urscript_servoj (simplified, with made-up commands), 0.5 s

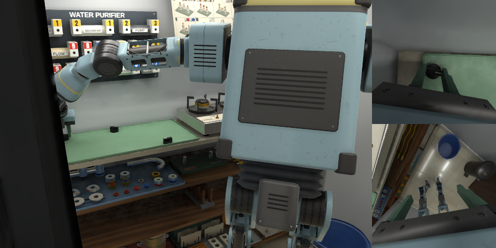R joints 111 30 -72 133 -79 103 -76, 310 -97 1053, 0 0 -100, 0 -100 0, 110. L joints 114 108 -145 45 -20 40 118, 79 885 808, 36 23 -90, 55 -84 0, 37. Torso joints 446. Base. Camera -962 34 1287, 91 27 -33, 28 -96 1
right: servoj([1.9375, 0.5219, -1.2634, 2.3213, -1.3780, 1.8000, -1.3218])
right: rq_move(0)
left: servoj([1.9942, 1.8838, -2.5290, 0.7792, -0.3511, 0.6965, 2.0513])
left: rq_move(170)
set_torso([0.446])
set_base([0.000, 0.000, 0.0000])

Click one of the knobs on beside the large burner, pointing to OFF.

left: rq_move(192)
set_base([0.000, 0.000, 0.0001])
